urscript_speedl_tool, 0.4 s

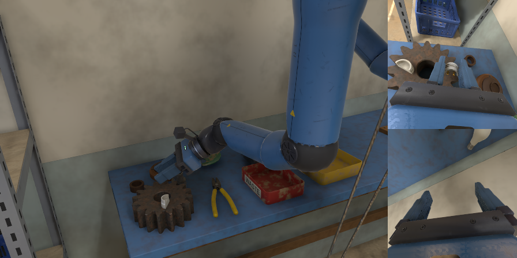R 411 324 1193, -15 91 39, -99 -11 -11, 94. L -128 491 826, -84 54 0, -10 -17 98, 31. Base. Camera 595, -3 40 92, 100 7 0

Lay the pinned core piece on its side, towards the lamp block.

speedl(in_tool([0.000, 0.000, 0.000, 0.00, 0.00, 0.00]), a=5) # right
rq_move(0) # right
speedl(in_tool([-0.036, -0.002, 0.029, -0.05, 0.16, 0.42]), a=5) # left
rq_move(176) # left
set_base([0.000, 0.000, 0.000])
